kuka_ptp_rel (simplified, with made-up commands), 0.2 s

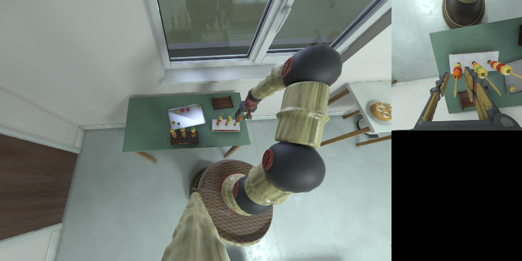R joints 4 19 44 93 0 22 -12, 532 -35 180, 1 0 -100, -13 99 0, 42. Torso joints 378. Base. Camera 34 201 1083, 35 6 -93, 18 -98 0

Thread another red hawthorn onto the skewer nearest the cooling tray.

PTP_REL {A1 0.02, A2 -1.63, A3 -0.63, A4 0.92, A5 -0.01, A6 1.33, A7 -0.01}
